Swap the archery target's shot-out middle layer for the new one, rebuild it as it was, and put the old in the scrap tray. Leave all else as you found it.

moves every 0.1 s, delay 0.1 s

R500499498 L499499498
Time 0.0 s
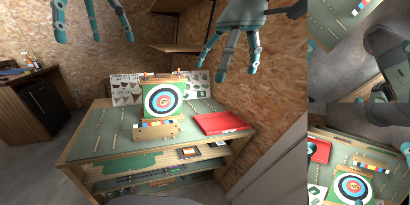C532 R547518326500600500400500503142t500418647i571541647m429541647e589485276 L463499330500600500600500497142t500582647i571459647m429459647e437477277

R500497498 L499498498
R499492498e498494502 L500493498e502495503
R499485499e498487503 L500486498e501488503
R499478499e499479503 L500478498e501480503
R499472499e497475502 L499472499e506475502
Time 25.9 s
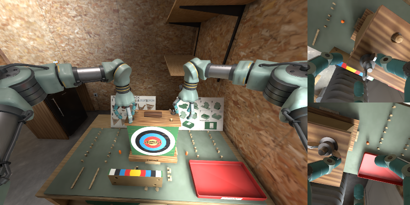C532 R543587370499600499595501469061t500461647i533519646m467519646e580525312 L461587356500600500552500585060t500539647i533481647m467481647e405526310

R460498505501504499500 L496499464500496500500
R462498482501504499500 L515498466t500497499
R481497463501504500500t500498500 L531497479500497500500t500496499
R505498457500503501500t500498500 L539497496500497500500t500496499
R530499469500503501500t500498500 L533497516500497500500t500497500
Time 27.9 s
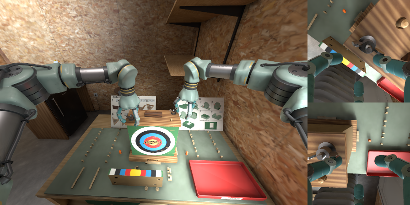C532 R542587370499600500586501449060t500462646i533519646m467519646e579525313 L470587354500600500534500594058t500535646i533481647m467481647e411526314

R459498497501503499500 L463499496500497500500t500504501
R465497473501503499500t500498500 L469498478500497500500
R489497459501504500500t500497500 L487498464501497500500
R513497458500504500500t500497500 L507497462501496500500
R534497477500504501500t500499500 L526497471t500498499
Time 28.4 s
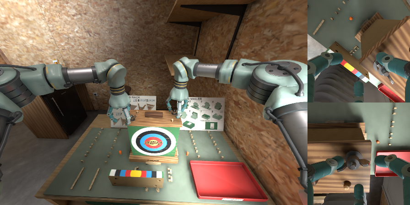C532 R531586364500600500583500445060t500462647i533519646m467519646e582522310 L461587348500600500530500595062t500541647i533481647m467481647e403526307

R541499500499504501500 L538498487499497500500t500497499
R530500525 L537499509499497500500t500497499
R509501537499503500500 L527500526499497500500t500498500
R482500532500503499500 L507500534500497500500
R464499517501504499500 L488499532500497500500
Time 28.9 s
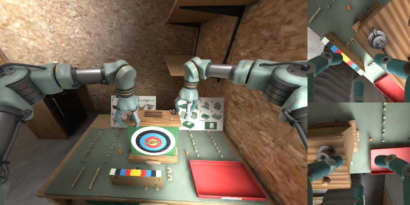C532 R541586368499600499581501441060t500462647i533519646m467519646e583524311 L471586348500600500526500597059t500536646i533481647m467481647e410526313

R460497493501504499500 L473498518501497500500t500501500
R469496474 L468497502501497500500
R488497467501502500500 L474497489
R502497473501502500500 L485498485500498500500
R507500490 L500499492
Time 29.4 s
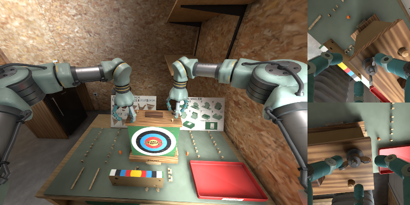C532 R530586366500600500578500437060t500462647i533519646m467519646e577523312 L464586354500600500521500598060t500538646i533481647m467481647e408526310

R503502507 L510500504
R498503519 L516502513
R494502522 L517502516500500500500
R494501518 L514502513
R495499511500500500500 L510500508
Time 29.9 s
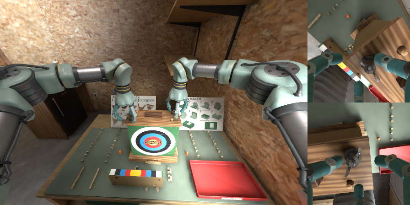C532 R529587369500600500577500436060t500462647i533519646m467519646e574524314 L466587356500600499520501598060t500538646i533481647m467481647e410527312

R498499504 L506498502
hold
hold
hold
hold
